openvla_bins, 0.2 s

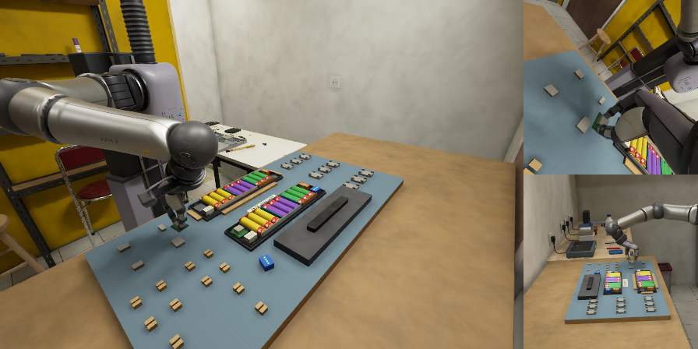R -170 93 481, 5 90 44, -73 -27 63, 5, tips 12 25 104, 14 49 106, 5 38 53, -8 35 47. Base. Camera 350, -4 -90 -44

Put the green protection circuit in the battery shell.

133 111 160 128 128 128 0 128 128 128 128 128 128 128 128 128 127 129 128 128 128 128
